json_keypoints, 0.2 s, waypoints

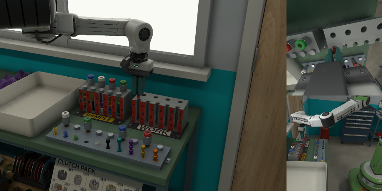R 855 -20 938, 0 0 -100, -1 -100 0, 12. Base. Camera -131 -412 1434, 84 32 -44, 36 -93 2
{"arm": {"points": [854.8, -19.7, 1058.3, 854.9, -3.8, 938.3, 854.6, -36.0, 938.4]}, "base": [0.0, 0.0, 0.000]}

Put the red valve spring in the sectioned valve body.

{"arm": {"points": [855.4, -21.0, 1051.7, 855.4, -6.1, 931.7, 855.2, -35.9, 931.7]}, "base": [0.1, -0.2, 0.000]}
